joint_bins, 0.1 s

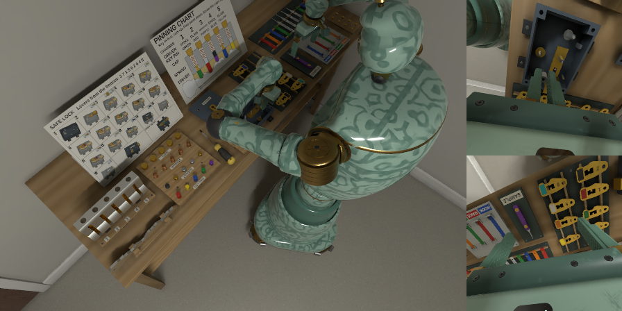R joints 93 68 -89 124 -126 109 -150, 381 -294 1044, 0 0 -100, 15 99 0, 110. L joints 76 10 -91 100 106 -108 37, 372 -19 932, 0 1 -100, 100 3 0, 11. Torso joints 378. Base. Camera 28 653 1950, 25 -37 -89, -78 -63 4

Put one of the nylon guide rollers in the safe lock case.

128 128 128 128 128 128 128 255 126 126 126 126 123 131 134 16 128 128 128 128
